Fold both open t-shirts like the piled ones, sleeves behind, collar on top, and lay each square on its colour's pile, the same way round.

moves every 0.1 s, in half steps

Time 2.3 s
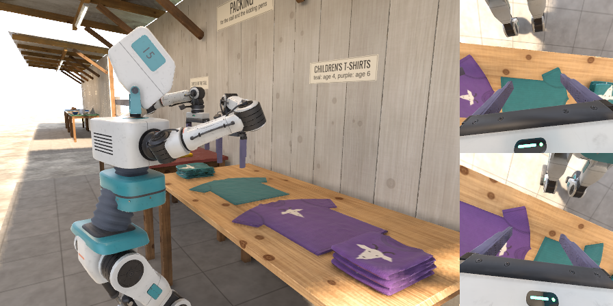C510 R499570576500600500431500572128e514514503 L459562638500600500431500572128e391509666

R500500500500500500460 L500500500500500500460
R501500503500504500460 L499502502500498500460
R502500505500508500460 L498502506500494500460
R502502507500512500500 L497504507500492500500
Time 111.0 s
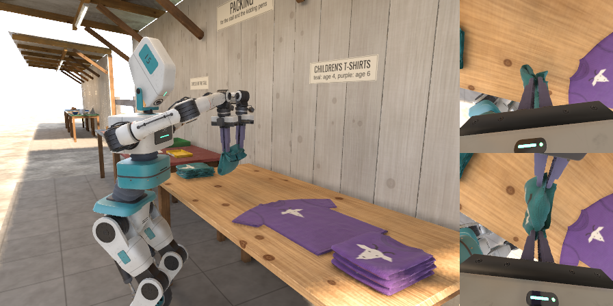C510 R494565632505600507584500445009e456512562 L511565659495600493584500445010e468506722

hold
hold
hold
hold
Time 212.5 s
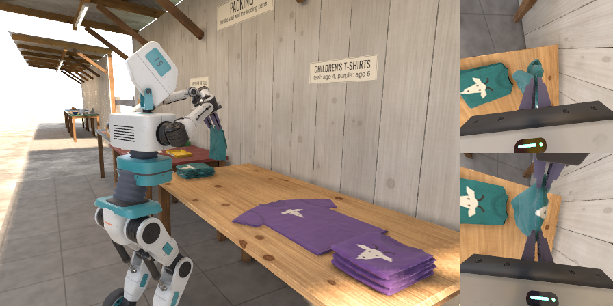C510 R483551756536588531578453542007e471509664 L468551784544588516576453546008e371510744

R509534505502500494500 L509532504503500493500
R505544504504500495500 L503546503504500495500
R504554501 L504556501503500497500
R502554501501500498500 L502552501
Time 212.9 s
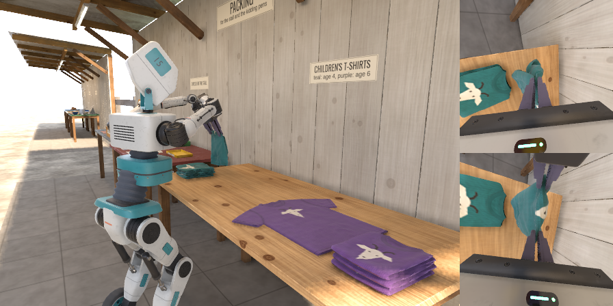C510 R484562757539586533576450541007e476512663 L469562784547586518574450545008e367514747

R496546499 L496546499
R484536492 L484536492e473506509
R470530482 L470530482e458500510
R458526475 L455524477e444500511
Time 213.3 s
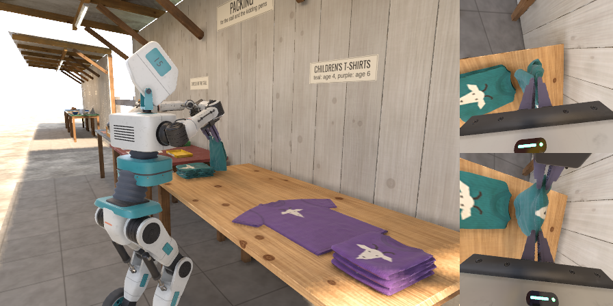C510 R479570755539586533576450541007e479515662 L464570782547586518574450545008e361516749

R451524471 L449524472e438502511
R447524469 L449524472e439504509
R449524472 L450526473e443500504
R456526475 L454526474e450504502
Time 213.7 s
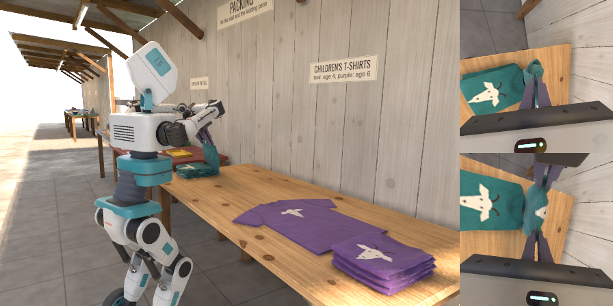C510 R468575748539586533576450541007e480515661 L453575775548586519574449545008e348517751

R460528476500500500500 L458526475e454508502
R460530476 L462530477499500497500
R461530479501500498500 L462530477
R461530479 L461530479
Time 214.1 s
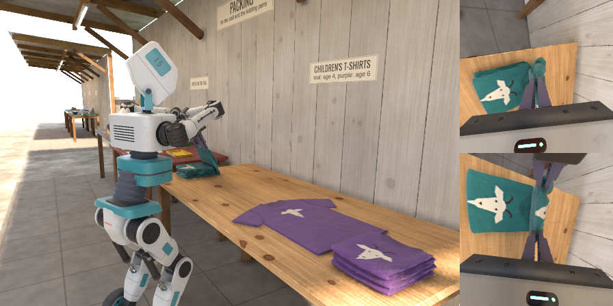C510 R459582743540585533576449541007e479516662 L444582770549585518573448545008e337519751

R461530479501500498500 L461530479503502499500
R464528478 L461530479
R464528478501502498500 L463528479501500498500
R463530479501502496500 L463530479
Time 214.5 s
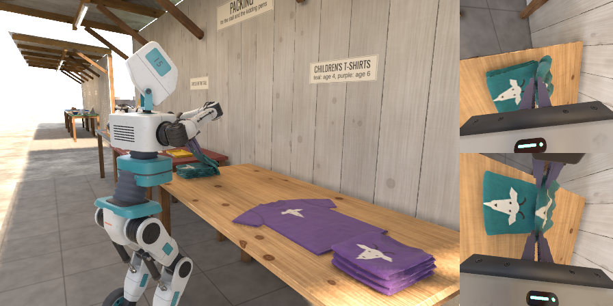C510 R451589738541585534575447540007e477517664 L435588765550584519572447544008e328523750

R461530479 L463530479501500498500
R463528479501500498500 L465528480
R467526481 L465526480e465510491
R470524482501500498500 L468526483500500500500e471508491
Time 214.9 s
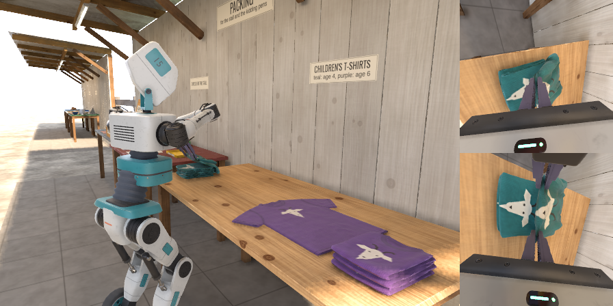C510 R443595734543584534574446539007e473519667 L427595761551584520572446544008e320526749

R472522483 L473522486501500498500
R475520486501500498500 L475520486501500498500
R476518489 L477518487
R480516490501500498500 L481516488
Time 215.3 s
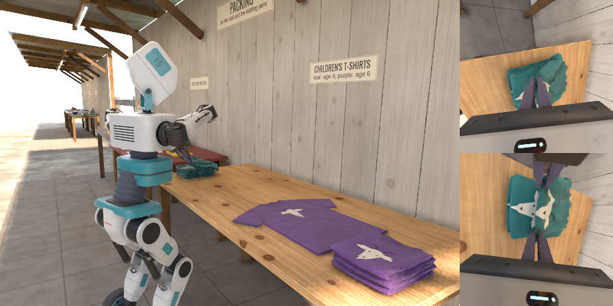C510 R438599731544583535574445539007e470521669 L422599758552583520571445543008e314529747

R483514489 L485514490501500498500
R486510491 L486510492
R489508494 L489508494
L494504498
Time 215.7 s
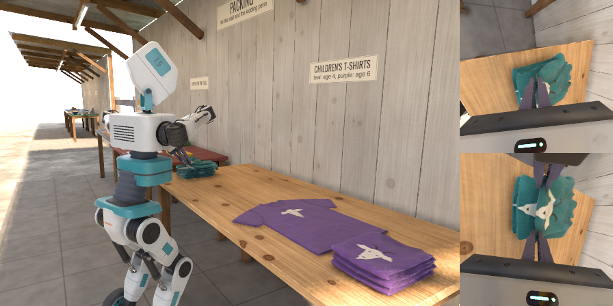C510 R435602729544583535573444539007e467522670 L419601756553582521571444543008e310531745

hold
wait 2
R500498500
R502492501 L502494501499500502500
R506486502499500502500 L506488502499500504500
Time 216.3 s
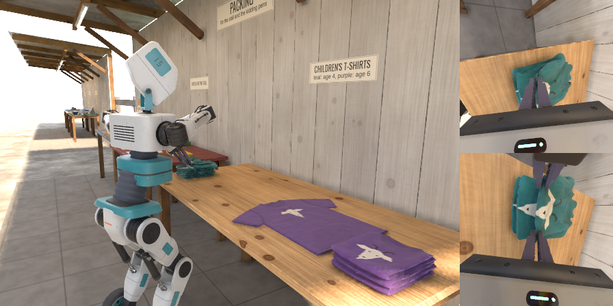C510 R435601729544583535573444539007e467522670 L419601756552583520571445544008e310531745

R507480503498498506500 L507480505498500506500
R509476505495498507500 L507476505497500507500
R509470505495500507500 L509472505496500509500
R511466506495500509500 L512468507495500509500
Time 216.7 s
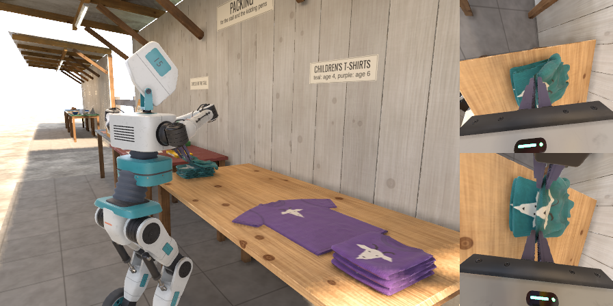C510 R437595730540586533576449541007e471520668 L421595758548586518574450545008e315527747

R514462508495500509500 L514462508494500511500e534468506
R516458508494500511500 L515456510494500511500e535464505
R518452509494500511500 L517452511494500511500
R519448512494500511500 L519448512494502511500
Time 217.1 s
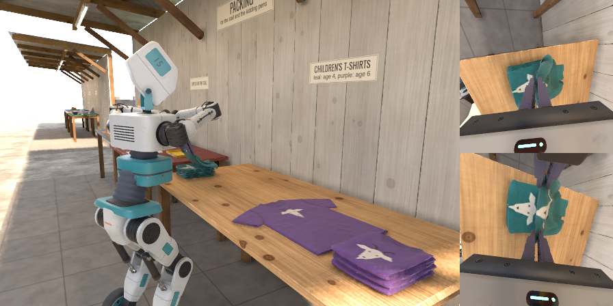C510 R440586732533590528579458543007e476517665 L425586760541590514578458547008e322520748

R521442512494500511500 L522444510496502511500
R524438511494500511500 L524440511496500511500
R529432509494502511500 L528432511494502511500
R529428509496502511500 L532426510494504511500
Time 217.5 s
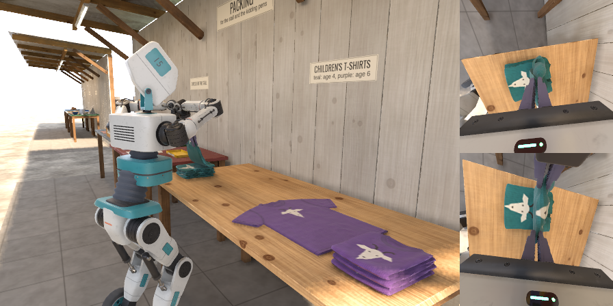C510 R446572734525594524583467545007e478513662 L430572762533594509582467548008e333513748

R530426505496504511500 L535426509496504511500
R531430503495506509500 L536428505496506511500
R530438501495506507500 L535438503496506509500
R527448497495506507500 L534450500497506507500
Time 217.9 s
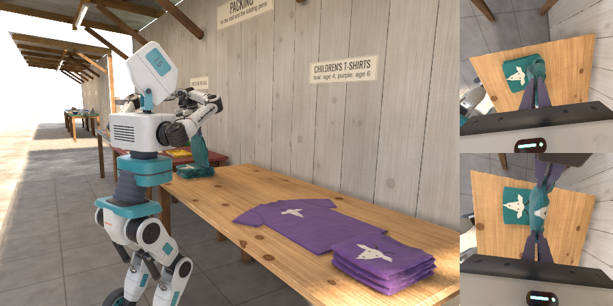C510 R452557735518596519587475543007e478508659 L438556763525597504586476545008e349506746

R526464493498508506500 L533466498498508506500
R524482488498510506500 L533482493499510504500
R523494479499514504500 L535494486499512504500
R523500468499516504500 L539498476499516502500
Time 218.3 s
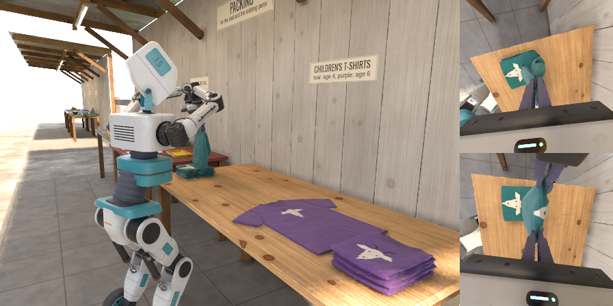C510 R458551732516597516591479537007e480506657 L446551761521598500590480539008e361504744

R525500458499522504500 L547500466499522502500
R525500452499526504500 L551500462499524502500
R524500449497526501500 L551500457501526503500
R521500446497524501500e526480461 L548500452502526501500e552496477
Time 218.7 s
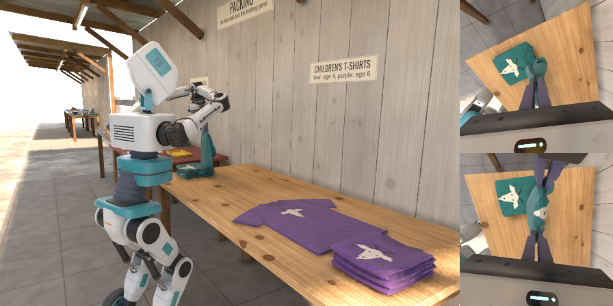C510 R463551722516598513596481520007e487506650 L456551753519598496596482521007e373505740

R518502447499524502500e521472455 L544502452500524500500e545496477
R515504450499522502500e522480459 L539504455500522500500
R515508454500520500500 L536510456500520500500
R514512456498520499500 L535512458501518498500
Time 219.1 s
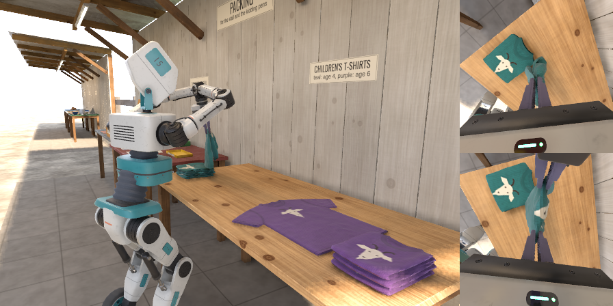C510 R467552711518598510598482503007e493502641 L466553743517598493598483504007e382505735

R513516460497518501500 L533516459501516498500
R512518464499516502500 L529518462498516499500
R510520468500514500500 L525518467498514499500
R508518469498512499500 L520518469500512500500
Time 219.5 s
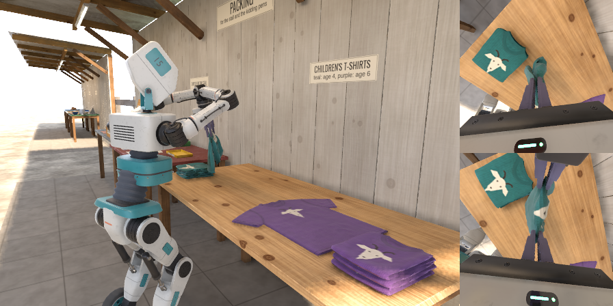C510 R470556703519598508598482491007e497503635 L472556734517598490598482493007e388507732

R505516474498510499500 L516516474500510500500
R506514479500508500500 L515514478500508500500
R505512482500508500500 L513512482500506500500
R503508486499506502500 L509508486500506500500
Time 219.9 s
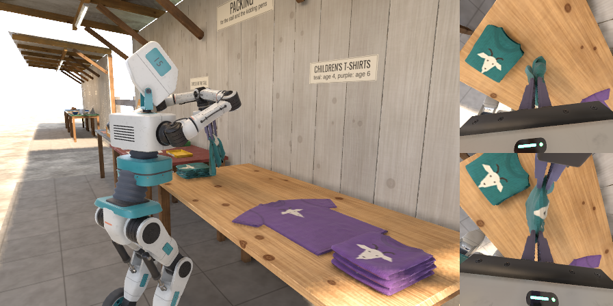C510 R471560698519598506597482485007e500504632 L476560729516598489598483486007e392508730

R503504493 L505504493
R501500498500502500500
hold
hold
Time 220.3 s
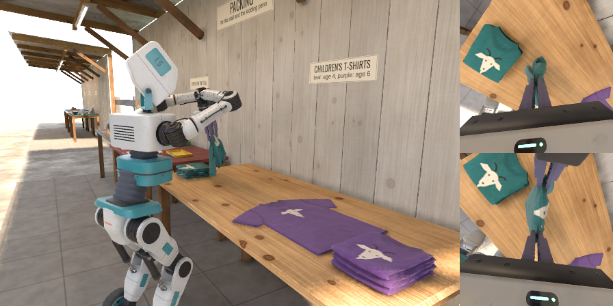C510 R471560697519598506597482483007e500504631 L476560728516598489597483485007e392509730

R500500500
B500500495
B500500486
B500500476
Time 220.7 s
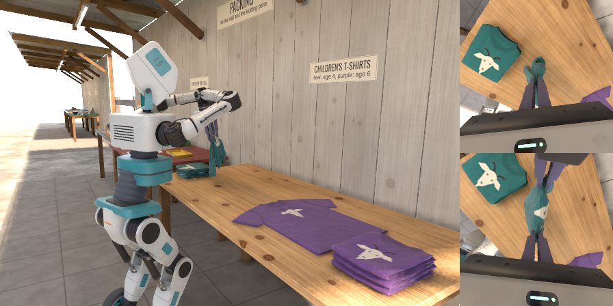C510 R472560695519598505597482481007e500504629 L478560726516598488597483483007e394509730

B500500466
R501500498 L501500498 B500500457
B500500449
L501498498 B500500442
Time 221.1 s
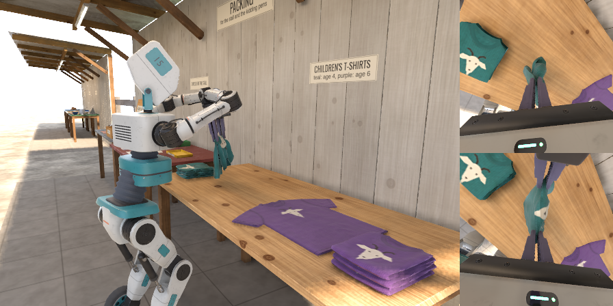C510 R480560683520598503593482469007e499504614 L490560713514598486594483471007e407509728

R501500498 L501498498 B500500435
B500500430
L501500498 B500500426
B500500424
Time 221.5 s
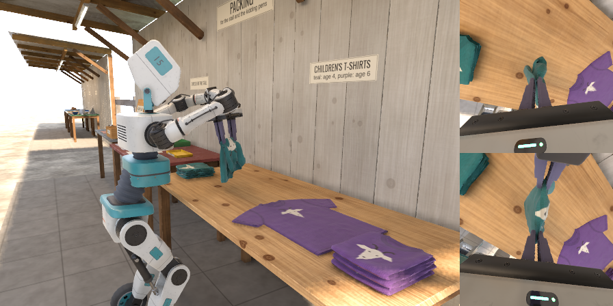C510 R490560661520598499585482450007e494504589 L506560688511598484585483451007e428509720

B500500423
B500500423
B500500425
B500500428
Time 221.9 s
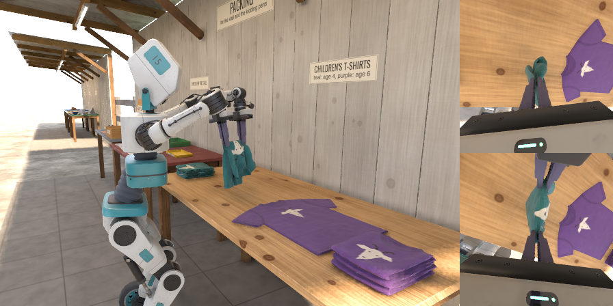C510 R494560635519598494570482431007e481504564 L516560658506598482571483432007e448509707

B500500433
B500500439
B500500446
B500500453
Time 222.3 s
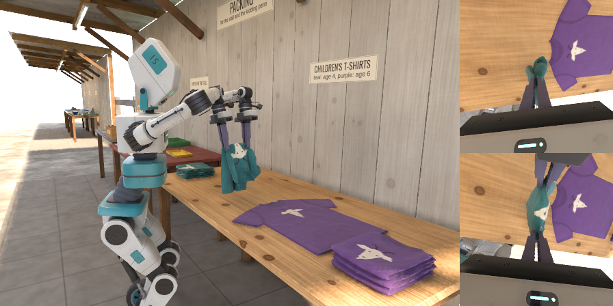C510 R494560614517598491556482419007e467504547 L519560632503598481557483420007e462509693

B500500462
L501500503 B500500472
R501500503 B500500482
B500500492
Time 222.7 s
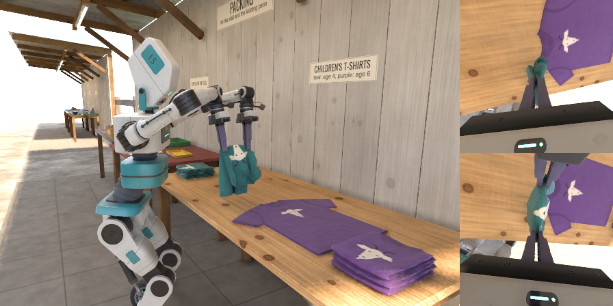C510 R492560604516598489548482414007e459504540 L519560619501598481549483415007e468509686

L501500503
hold
hold
hold
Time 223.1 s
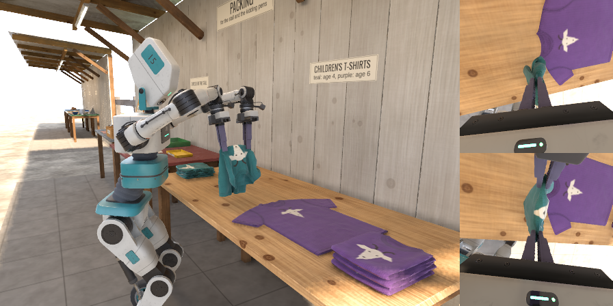C510 R492560604516598489548482414007e459504540 L519560619501598481549483415007e468509686

hold
hold
hold
hold
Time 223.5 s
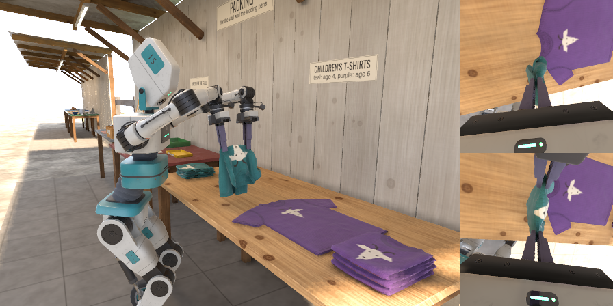C510 R492560603516598489548482414007e459504540 L519560619501598481549483415007e468509686

hold
hold
hold
hold
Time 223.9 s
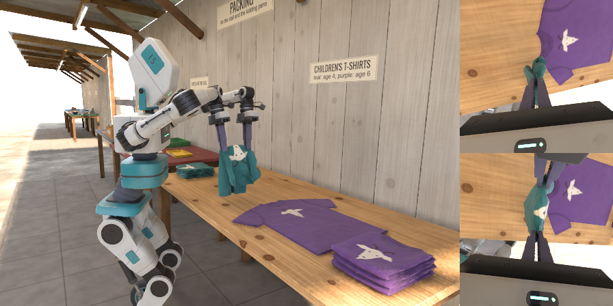C510 R492560603516598489548482414007e459504540 L519560619501598481549483415007e468509686

hold
hold
hold
hold
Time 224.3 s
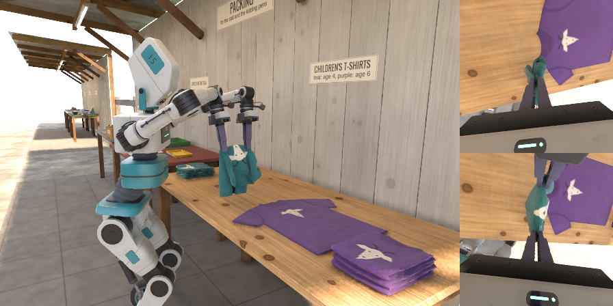C510 R492560603516598489548482414007e459504540 L519560619501598481549483415007e468509686

hold
hold
hold
hold
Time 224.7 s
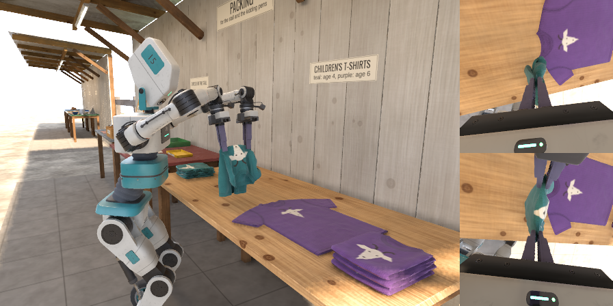C510 R492560603516598489548482414007e459504540 L519560619501598481549483415007e468509686

hold
hold
hold
R500508500 L500508500
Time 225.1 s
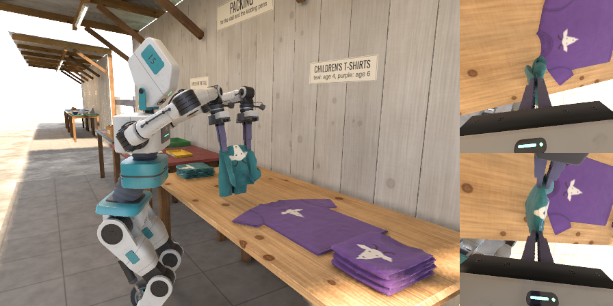C510 R492560603516598489548482414007e459504540 L519560619501598481549483415007e468509686

R501516498 L503516499498498499500
R503524499498498499500 L503524499
R503530499 L503530499498500499500
R503534499498500499500 L503536499496500499500
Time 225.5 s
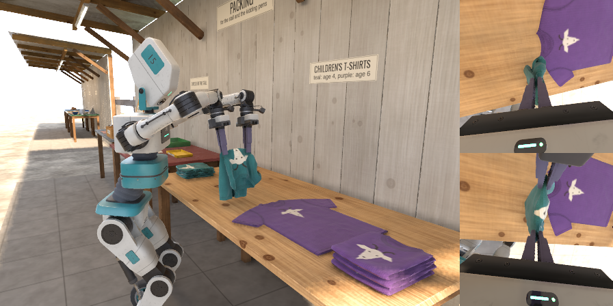C510 R492565603517598488548481415007e460506539 L520565619502598480550481415007e469511688

R503538499498502499500 L502538501
R499544502497502497500 L499542504498500499500
R496548505 L498546506497500497500
R492546516498500499500 L492548514
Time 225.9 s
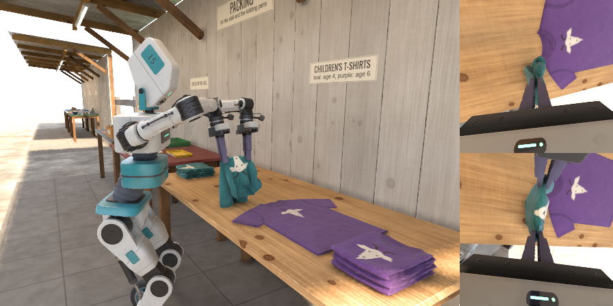C510 R492575604518597486547479415007e462510540 L520575619503597477549479416007e470515693

R486546525496500499500 L486546525498500499500
R481544533 L483544534496500499500
R479544539498500499500 L479544539
R477544538498500499500 L476544540498500499500
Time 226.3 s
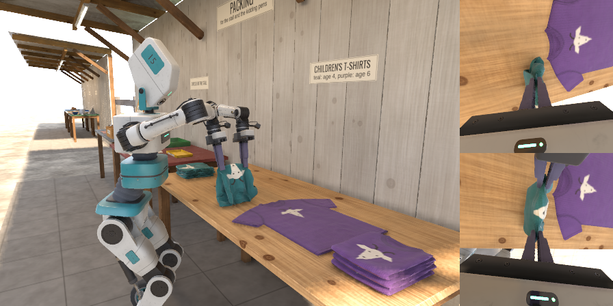C510 R488585611519597484547477415007e466513547 L516585626504597476549477416007e470518705

R478542536 L478542536
R479542537499502497500 L480542535498502499500
R480542535 L480542535
R480542535498500499500 L481542538498500499500
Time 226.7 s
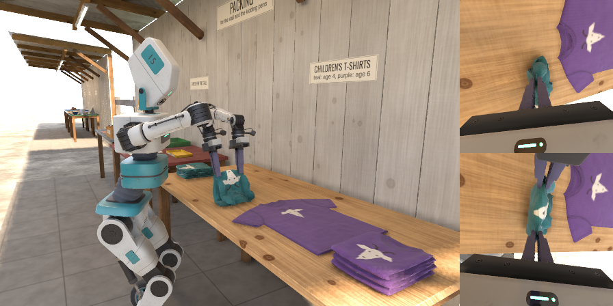C510 R483595619520596482547475415007e469516557 L511595634505596474549475416007e468522715

R480540535498500499500 L480540535496500499500
R480540535498500499500e508514552 L480540535
R479540537498500499500e507514550 L479540537498500499500
R479540537e505516549 L479540537
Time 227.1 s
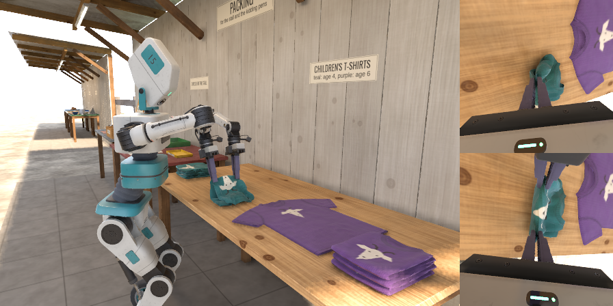C510 R479604627521596480547473416007e471520568 L506604642506596472549473417007e464526725

R479540537e504520546 L479540537
R479538537e503526548 L479540537
R480538535 L479538537
R481534533 L481532533
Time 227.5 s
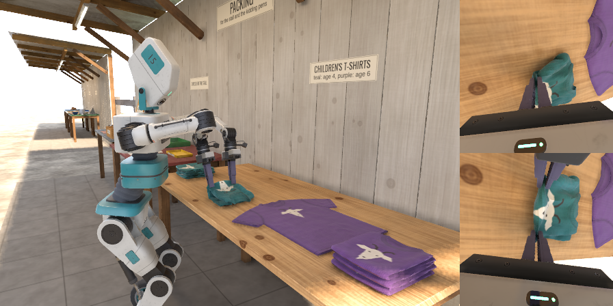C510 R474613635521596480547473416007e472525578 L502613651506596472549472417007e461529733

R482528532 L482530530
R484524526 L486524527
R488522521 L487520523
R491516518 L491516518e492500510
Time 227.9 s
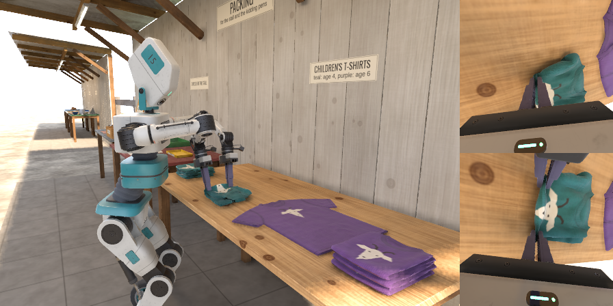C510 R471619641521596481547473416007e471529585 L498618657506596472549473417007e457532738

R493510512 L493512512
R495506507 L495506507
hold
hold
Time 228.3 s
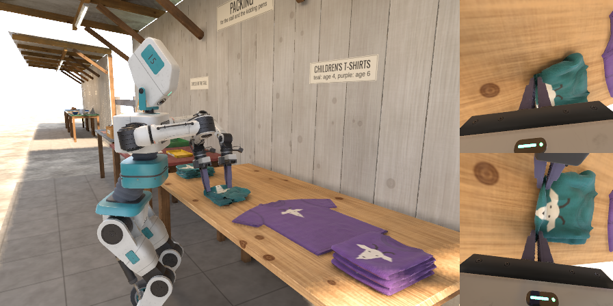C510 R470620643521596481547473416007e471530587 L497620658506596472549473417007e456532739

hold
R500500500498500499529 L500500500500500500529
hold
hold
hold
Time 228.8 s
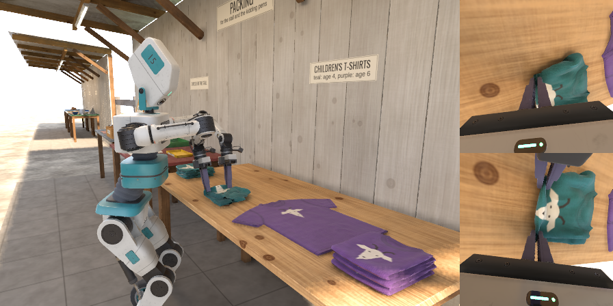C510 R470620643521596480547472416007e471530587 L497620658506596472549473417015e456532739

hold
hold
hold
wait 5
R497500503502500501500 L499500504
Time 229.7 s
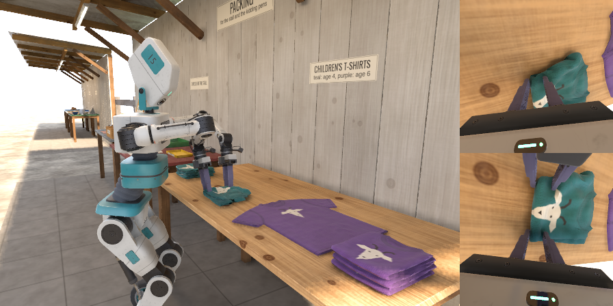C510 R470620643521596480547472416036e471530588 L497620659506596472549473417036e456532739

R494498511504500501500 L495498513504500501500
R491494518506500502500 L490494520507500503500
R487488523509498505500 L487488523509500505500
R487480523511498506500 L488480521511500506500
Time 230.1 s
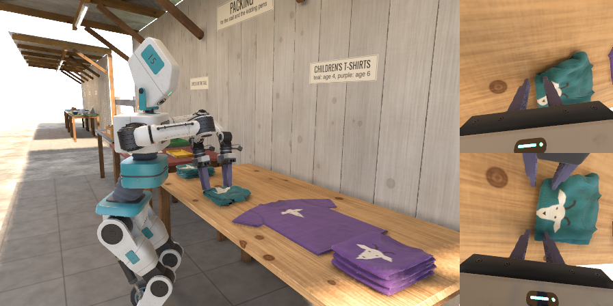C510 R467618647518597485548478415036e471530587 L495618663503597477550479416036e455530740

R489470517511500506500 L490468515511500506500
R493458512511500506500 L493458512511502506500
R497448507511500506500 L495450509511502506500
R499446504509500505500 L496448505509500505500
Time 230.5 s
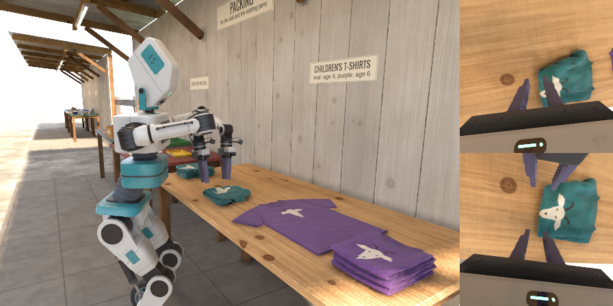C510 R466608650514599493549487414036e471527583 L493608665499599485550487414036e455525738

R500450500509500505500 L500448500509500505500
R502452494509500505500 L504450495509500505500
R507452488509500505500 L508454486509500505500
R511456483507500505500 L512456481509500505500
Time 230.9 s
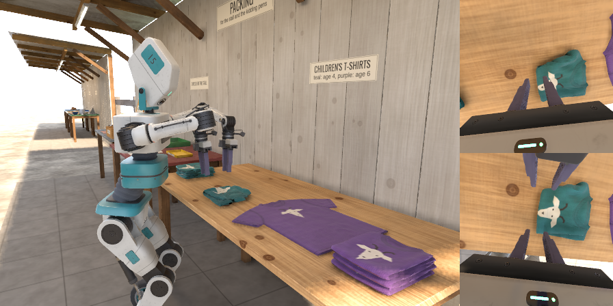C510 R467597648510599500549495413036e472523575 L494597663495599491550495414036e458520733

R512460479506498502500 L512460479509500504500e517472460
R512468479506498502500 L512466479506500502500e513476464
R509476482505500504500 L509476482503500503500e511484472
R506484489 L506486489
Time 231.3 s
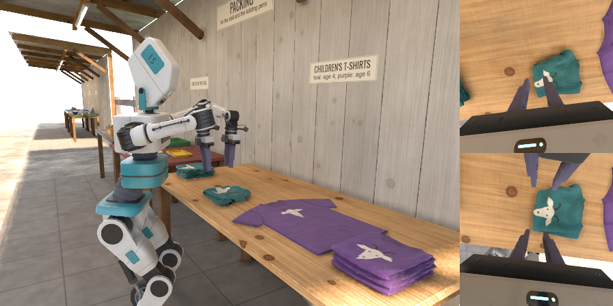C510 R469591644508600504550500413036e471521567 L497591659492600495550500413036e461515726

R504494495 L502494494
hold
hold
R507500488500500500504 L510500491503500499506
